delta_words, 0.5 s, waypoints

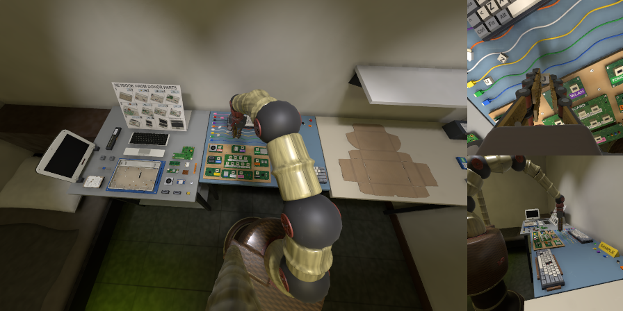R 24 839 563, 0 100 0, 87 0 -49, 14. Base. Camera 915, 0 90 45, 100 0 0

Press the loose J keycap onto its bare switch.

R right 162 up 10 near 96 ccw 10 close 5 B500500500
